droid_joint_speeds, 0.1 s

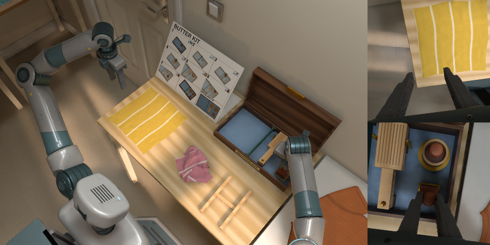R joints 110 41 -98 86 -82 89 -136, 703 -284 73, 17 0 -99, 0 -100 0, 24. L joints 146 64 -111 102 -60 113 -140, 456 437 231, 0 0 -100, 0 -100 0, 60. Torso joints 452. Base. Camera 74 -357 1259, 36 38 -85, 70 -71 -2

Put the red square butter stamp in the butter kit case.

[-0.02, 0.02, -0.01, 0.06, -0.05, -0.05, 0.04, 1.00, 0.00, 0.00, 0.00, 0.00, 0.00, 0.00, 0.00, 0.53, 0.000, 0.000, 0.000, 0.00]
